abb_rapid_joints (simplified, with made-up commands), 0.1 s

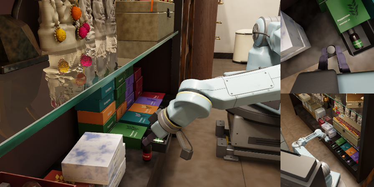R joints -67 96 -79 85 52 53 32, 645 191 70, 42 -51 -75, -77 -64 0, 20. Torso joints 12. Base. Camera 875 783 417, -31 -90 -31, -94 33 0
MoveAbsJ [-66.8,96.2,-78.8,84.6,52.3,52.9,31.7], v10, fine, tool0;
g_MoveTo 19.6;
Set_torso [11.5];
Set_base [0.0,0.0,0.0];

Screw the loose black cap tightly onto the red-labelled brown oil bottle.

MoveAbsJ [-62.2,99.5,-82.5,73.5,40.6,70.2,48.2], v500, fine, tool0;
g_MoveTo 0.0;
Set_torso [10.5];
Set_base [-0.2,0.1,0.0];
